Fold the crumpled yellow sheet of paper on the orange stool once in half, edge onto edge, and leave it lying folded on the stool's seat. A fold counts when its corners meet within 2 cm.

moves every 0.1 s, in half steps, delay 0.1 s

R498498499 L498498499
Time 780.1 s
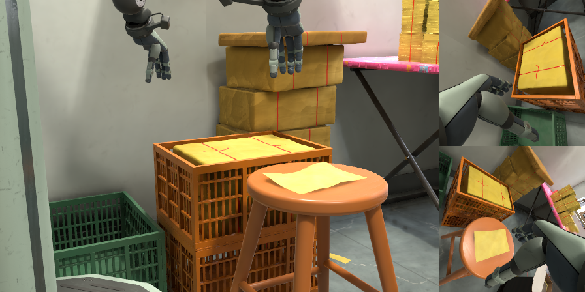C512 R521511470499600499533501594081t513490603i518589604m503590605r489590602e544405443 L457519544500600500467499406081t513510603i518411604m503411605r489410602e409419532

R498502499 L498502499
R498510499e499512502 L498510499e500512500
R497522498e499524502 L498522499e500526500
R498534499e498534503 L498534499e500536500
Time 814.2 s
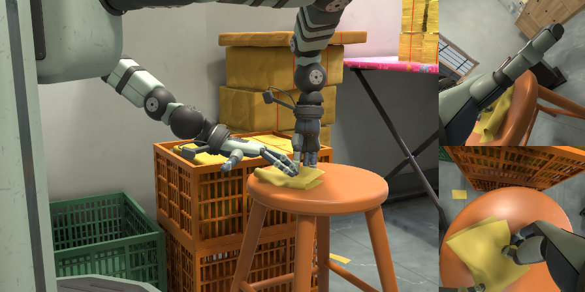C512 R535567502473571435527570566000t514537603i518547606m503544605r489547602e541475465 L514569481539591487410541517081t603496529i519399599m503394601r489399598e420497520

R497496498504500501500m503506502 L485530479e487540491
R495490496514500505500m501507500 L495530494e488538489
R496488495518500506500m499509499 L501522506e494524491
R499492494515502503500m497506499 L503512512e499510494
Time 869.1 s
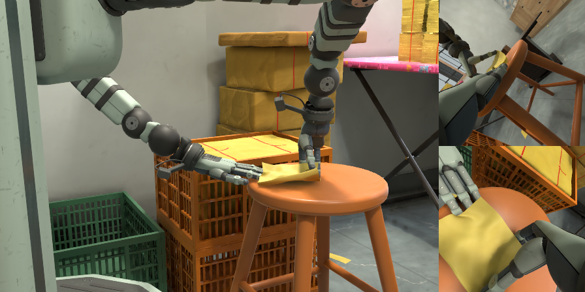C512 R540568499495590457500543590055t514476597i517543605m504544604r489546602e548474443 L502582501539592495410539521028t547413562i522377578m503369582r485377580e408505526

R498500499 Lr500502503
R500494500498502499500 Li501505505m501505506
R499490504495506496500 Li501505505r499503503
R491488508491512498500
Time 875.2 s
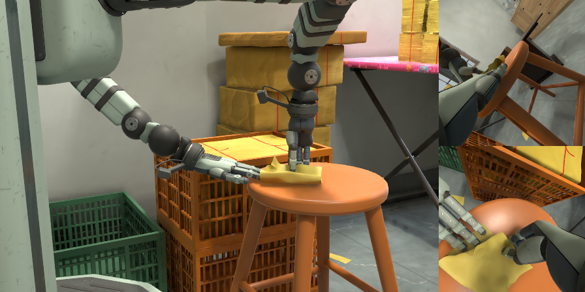C512 R533566503486582445516557581000t513537604i517548606m503546605r489546602e544473457 L502582501540591494411540521025t547413562i523379581m504371586r485378582e408505526

R493500480 Li500510510r500498498
Lm499506505r500499498
Li500511510r500499498
hold
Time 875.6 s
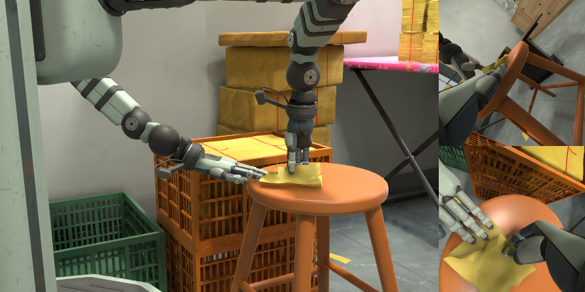C512 R532566500486582445516557580000t513537603i517548606m503546605r489546602e545473454 L502582501540591494411540522025t547413562i523379581m504371586r485378582e408505526

Rt499490501 Lr500499498
Rt500479501 Lm499505505
Rt500478501 Lm499504505
Rt500482500 Lr499498497
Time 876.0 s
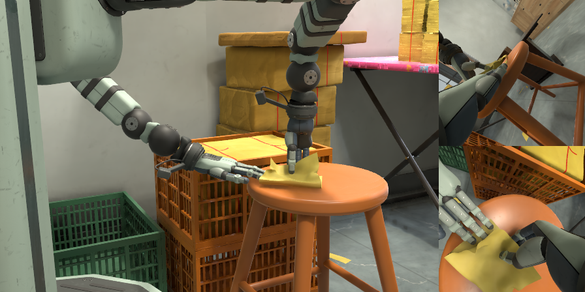C512 R532566500486582444516557580009t513525605i517546606m503546605r489546602e545473454 L502582501540591494411540522025t547413562i522380581m504372586r485379583e408505526

Lm499505506r499498496
Lr500499497
Lr500498496
Lm499505505r500499498
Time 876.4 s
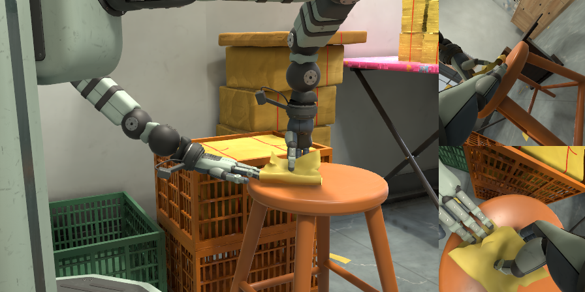C512 R532566500486582444516557580022t513512604i517546606m503546605r489546602e545473454 L502582501540591494411540522025t547413562i522380581m504372586r485379583e408505526

hold
Lm498505505
Li501510509r500498497
Lm498504504r500498496
Lr500498496
R498498499t500498500 Lr500498496
Rt500486501 Lr500498496
Rt501483500 Lr500498496
Rt501482499 Li501510510r500498495
Rt500482495 Lr500497495
Lr500499498
